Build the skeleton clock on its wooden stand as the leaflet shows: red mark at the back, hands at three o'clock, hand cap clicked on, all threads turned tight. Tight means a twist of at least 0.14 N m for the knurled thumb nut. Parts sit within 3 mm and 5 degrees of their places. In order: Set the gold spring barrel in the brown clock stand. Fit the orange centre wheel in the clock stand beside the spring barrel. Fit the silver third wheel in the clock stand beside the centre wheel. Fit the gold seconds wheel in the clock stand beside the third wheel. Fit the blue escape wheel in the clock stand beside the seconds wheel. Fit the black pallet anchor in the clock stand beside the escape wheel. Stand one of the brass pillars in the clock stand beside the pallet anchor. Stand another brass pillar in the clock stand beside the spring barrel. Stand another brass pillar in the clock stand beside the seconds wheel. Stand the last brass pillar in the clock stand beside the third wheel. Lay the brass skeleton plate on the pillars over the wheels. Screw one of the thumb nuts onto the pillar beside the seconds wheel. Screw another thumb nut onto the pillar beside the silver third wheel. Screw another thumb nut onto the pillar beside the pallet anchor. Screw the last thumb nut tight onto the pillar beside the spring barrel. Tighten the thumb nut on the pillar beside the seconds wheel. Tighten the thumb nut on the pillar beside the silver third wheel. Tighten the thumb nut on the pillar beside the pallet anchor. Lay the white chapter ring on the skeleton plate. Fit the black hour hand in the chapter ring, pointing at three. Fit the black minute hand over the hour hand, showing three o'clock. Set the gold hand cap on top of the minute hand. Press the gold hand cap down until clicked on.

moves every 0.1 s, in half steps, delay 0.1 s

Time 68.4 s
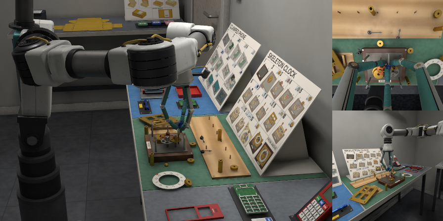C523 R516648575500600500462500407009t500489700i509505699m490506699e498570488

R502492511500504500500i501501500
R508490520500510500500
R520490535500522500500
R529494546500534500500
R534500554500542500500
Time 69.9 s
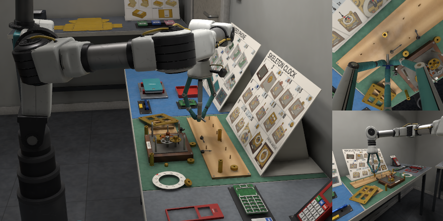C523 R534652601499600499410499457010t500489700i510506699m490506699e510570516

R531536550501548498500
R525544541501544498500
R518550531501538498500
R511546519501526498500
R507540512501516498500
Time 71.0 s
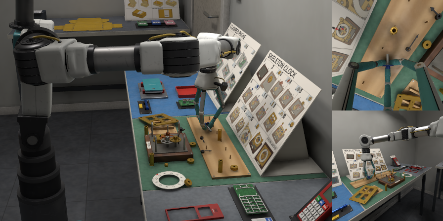C523 R540664609500600500401500487010t500489700i510506699m490506699e513576525

R498504503
R498508503
R498510503
hold
R497504501
R497500501
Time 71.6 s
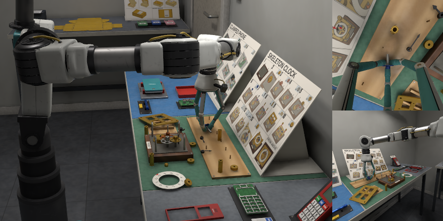C523 R540666609500600500401500487010t500489700i510506699m490506699e513577525

hold
Rt500499500i501501501m499500501
hold
Rt500498500
Rt500499500
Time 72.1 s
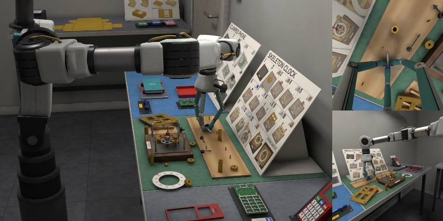C523 R539666609500600500401500487011t500488699i510506699m490506700e513577525

Rt500499500i502501500m499501500
Rt500494500i507504500m493504500
Rt500489500i514508500m487508500
Rt500486500i518510500m482511500
Ri516509499m484510499
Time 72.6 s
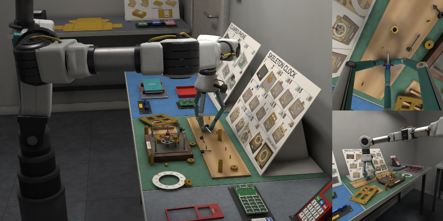C523 R539666609500600500401500487031t500479699i519511699m481511699e513577525

Rm489507499
Ri506503500m496503500
Rt500504499i494497500m507496500
Ri491495500m509494500
hold
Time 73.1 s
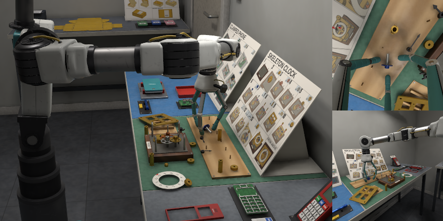C523 R539666609500600500401500487049t500474699i529517699m472517699e513577525

Ri495497500m504497500
R497488501t500496501i500500501m499500501
R497478501m499501501
R497468501
R496462502
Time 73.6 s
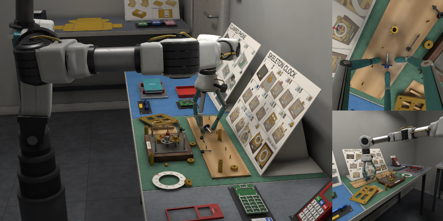C523 R540664609500600500401500487043t500472699i524514699m476514700e513576525

R498458503
R499456502
R497454501
R497456501
R497464501
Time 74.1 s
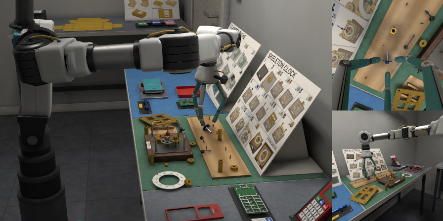C523 R539657609500600501401500487043t500472699i524514700m476514700e513573525

hold
hold
hold
hold
R499500502503476502500t500499500i501501500m499500500
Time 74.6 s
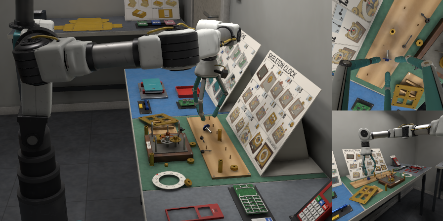C523 R539653609500600500401500487043t500472699i524514700m476514700e512571524

R500502500508450503500t500493500i506503500m494503500
R502504497509430504500t500488500i511506500m489506500
R503504495512422503500t500484500i514508500m486508500
R502504497513418502500i511506500m489506500
R502506497513418502500
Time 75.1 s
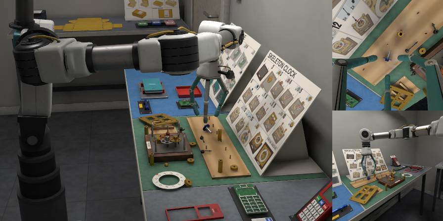C523 R540654609497600505412500453072t500457699i536521700m464521700e512575521

R502504497514416500500t500498500
R502504497516416498500
R502504497517416497500e496522478
R501504496517418497500
R501506496518418495500
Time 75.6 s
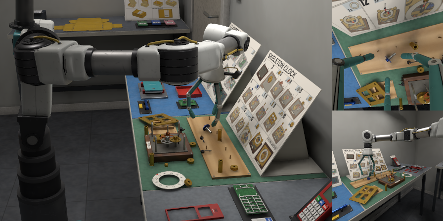C523 R540655609492599512450507414080t500454699i540523700m460523700e512580517

R502506497519418493500
R502506497520418492500
R502506497520418492500
R502504497521420490500
R502504497521420490500
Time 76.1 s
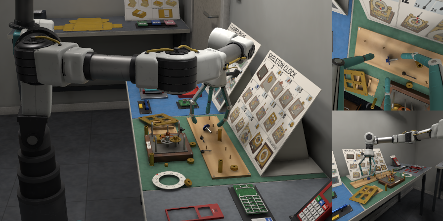C523 R541657608488597519502520402080t500454699i540523700m460523700e511585514

R502504497522420488500
R502504497522424488500
R499504497517444490500
R498500499509466494500
R497500501
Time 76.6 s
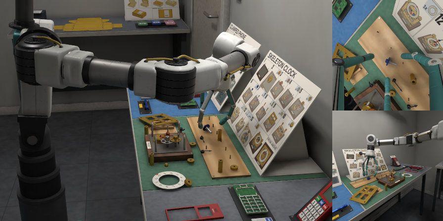C523 R541658608484595526548530418080t500454699i540523700m460523700e510589511

R499498502501494498500
R499498502
hold
Rt500503500i497499500m503499500
Rt500508500i493496500m508496500
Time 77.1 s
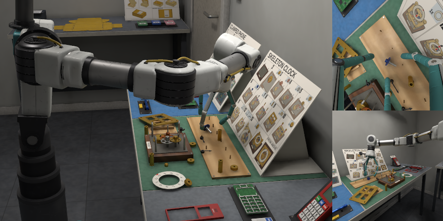C523 R541658608483595526552531420079t500454699i540523700m460523700e510589511

Rt500512500i489494500m511494500
Rt500512500i490494500m510494500
Rt500512500i489494500m511494500
Rt500512500i489494500m511494500
Rt500511500i490494500m510494500
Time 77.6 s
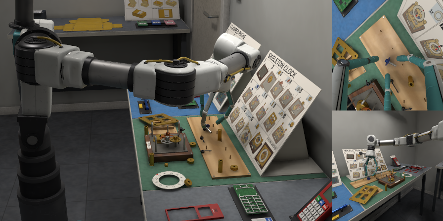C523 R541658608483595526552531420045t500471700i526515700m475515700e510589511

Rt500505499i494497499m506497499
Rt500501500i499499500m502499500
Rt500502499i498499499m503498499
Rt500505500i495497499m505497499
Rt500501500i499499500m501499500
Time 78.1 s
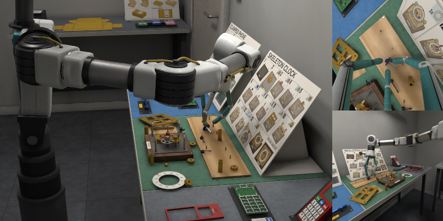C523 R541658608483595526552531420025t500481699i517510699m485509699e510589511

Rt500502500i496497499m504497499
R496504502500504500500t500498501i502501501m497501501
R496512502500506500500
R495518504500508500500
R495520504
R494518506500504500500
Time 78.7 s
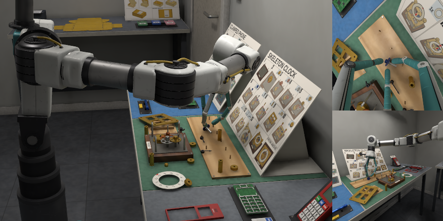C523 R541660608484595526549531419026t500480700i517509699m483509700e510591511

R494518506
R493518507500502500500
R493518507e501506503
hold
R498506503
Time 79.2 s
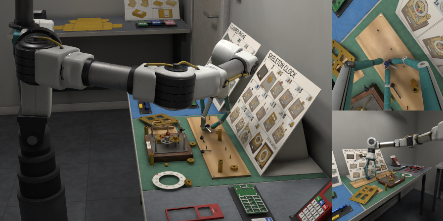C523 R540664609484595527548531418026t500480700i517509699m483509700e510592511

hold
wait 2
R496498502
Rt500504500i498499500m503499500
Rt500506500i496498500m505498500
R496498502t500506500i496498500
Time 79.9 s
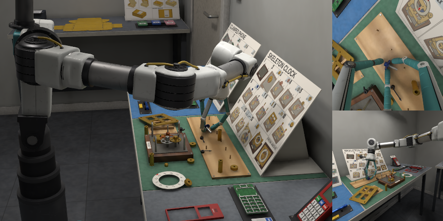C523 R540665609484595527548531418021t500484700i515508699m486508700e510592511

Rt500506500i496498500m504497500
Rt500506500i496498500m504497500
Rt500501500i496498500m504497500
Ri496497500m500500499
Ri495497500
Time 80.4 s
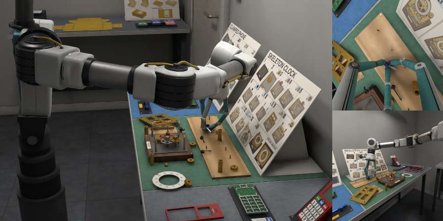C523 R540665609484595527548531418012t500487700i510506700m490506700e510592511

Ri495497500m499500500
Rt500506498i496497498m505496499
Rt500509497i495495497m508495498
Rt500507498i496496498m506496498
Rt500501500i498499500m500500499
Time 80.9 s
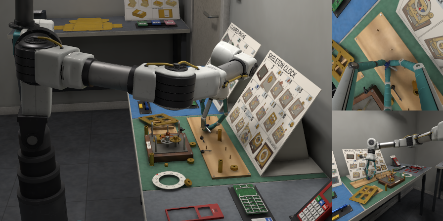C523 R540665609484595527548531418009t500488700i508506700m491506699e510592511

Rt500498500i500500501m497501500
Rt500497500i501500500m497501500
Rt500497500i502501500m497501500
Rt500497500i503501499m497502500
Rt500495500i506503500m495503500
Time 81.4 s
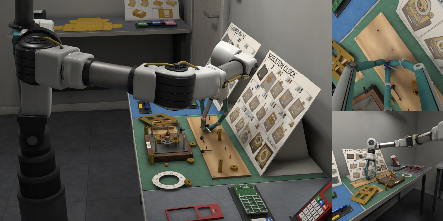C523 R540665609484595527548531418016t500484700i510507700m487508699e510592511

Rt500491500i511506500m491505501
Rt500488500i513507500m488507501
Rt500492499m492504500
Ri505502499
hold
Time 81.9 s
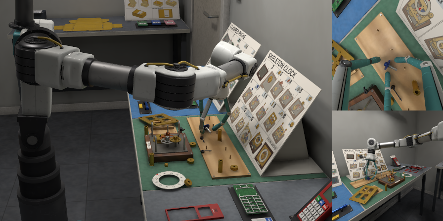C523 R540665609484595527548531418044t500472699i524514700m475514700e510592511

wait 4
R497496501
R498488499
R501478496
R502468494
R502462494
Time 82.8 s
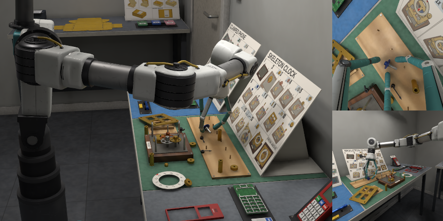C523 R541662608484595527548531418044t500472699i524514699m475514699e510591510

R502458494
R502456494
R501456496
R501458498
R500470500
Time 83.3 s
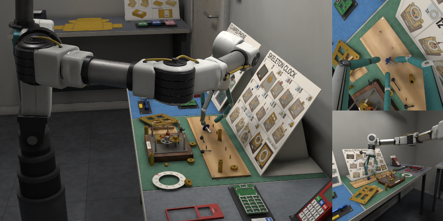C523 R541655607485595527548531418044t500472699i524514699m475514699e510587510

R500480500
hold
hold
hold
hold
R496510502500502500500t500504500i496497500m504498500
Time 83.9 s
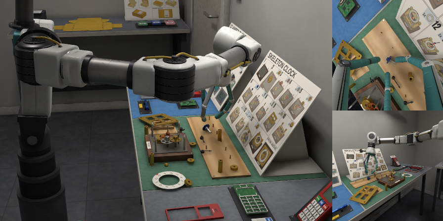C523 R541652607484595527548531418044t500472699i524514699m475514699e510586510

R495522504
R494534506500504500500t500504500m504498500
R493538507500506500500t500504500i496498500m504498500
R492540509500506500500t500504500i496498500m504498500
R492540509500506500500t500500501i500500501m501500500
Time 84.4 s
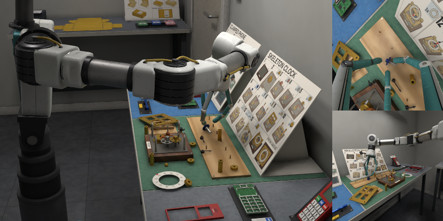C523 R541658608485595527546531417030t500478699i518511699m481511699e509589510

R491538511t500504499i495497498m506497498
R492532509t500502500i499499500m501499500
R494522508t500503499i496498499m503498499
Rt500504499i494497499m505497499
Rt500500501i501501501m499500501
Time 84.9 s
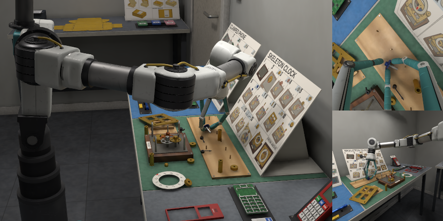C523 R540664609485595528544531416021t500482698i514508698m486509698e509592510

hold
R496498502
Rt500499500i502501500
Rt500504500i497498500m503499500
R497498501498500499500t500506500i495497500m505498500
Rm505497500
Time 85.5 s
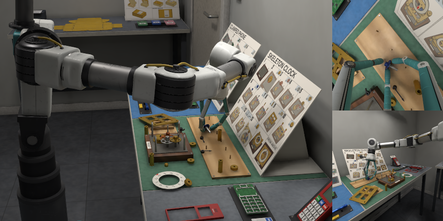C523 R540665610485595528544531416022t500483700i515509700m485509700e509592510

Rt500506500i495497500m505497500
Rt500506500i495497500m505497500
Rt500501500i495497500m505497500
Rt500500499i495496499m500499499
Ri498498499m499500499
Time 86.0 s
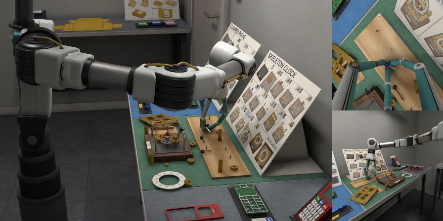C523 R540665609486595527544531416011t500487701i509506700m491506700e510592511

Rt500509497i495496497m506496497
Rt500512496i492495496m511494496
R498496503t500511497i492494496
Ri491493497m509493497
Ri491493496
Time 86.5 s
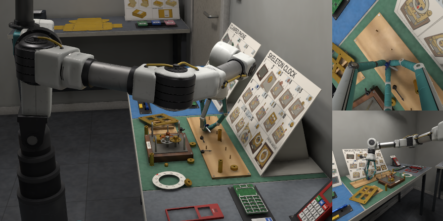C523 R540665609486595527544531416008t500489699i508506700m492506699e510592511

hold
hold
R497488501
R497478501
R497468501
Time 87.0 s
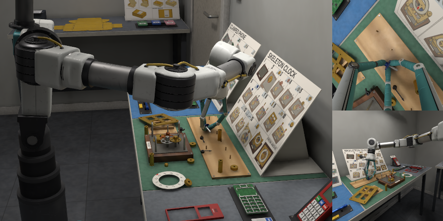C523 R540664610486595527544531416008t500489700i508506700m492506700e510592511

R497462501
R497458501
R499460502e501478498
R499468502
hold
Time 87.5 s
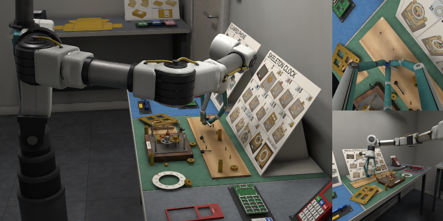C523 R540657609486595527544531416008t500489700i508506700m492506700e510588510

hold
hold
hold
R486478488508500506500
R476460474518498512500
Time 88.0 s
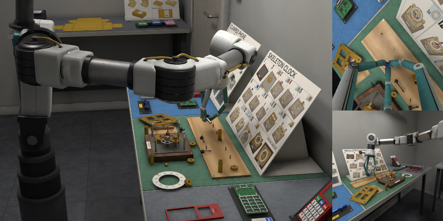C523 R540655609485595528544531416008t500489700i508506700m492506700e510587510

R462452453536498522500i491492496m508492496
R451456436549496528500
R445466424559496535500
R441470419562496537500
R439474418564496538500
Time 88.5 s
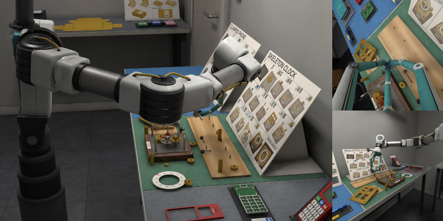C523 R530647599468578553537562431008t500488700i508506700m492506699e499597489

R435476420564496538500
R435478420564496538500
R434480422566498537500
R436482423566498537500e413550432
R435486425565498536500
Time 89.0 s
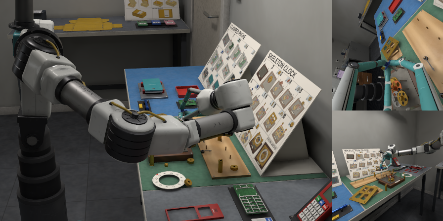C523 R517640586452539578519592466008t500488700i508506700m492506699e482609472

R439494433558498532500
R447502443549500528500
R464504461534500518500
R478502478
hold
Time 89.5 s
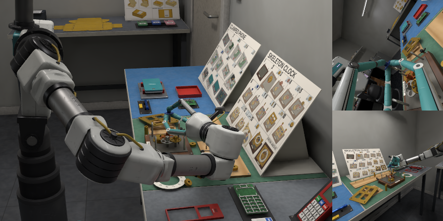C523 R507638575448506585503600495008t500488700i508506700m492506699e471615465

hold
hold
hold
hold
R498504503505500503500
R497510505513500506500
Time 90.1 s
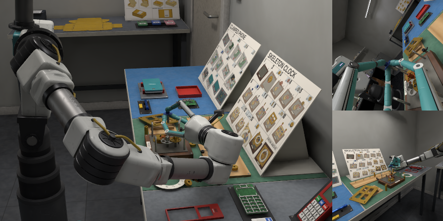C523 R507638575448504585502600496008t500488700i508506700m492506699e471615465

R497514505516500508500i492492496
R498512503
R496510502
hold
R497504501
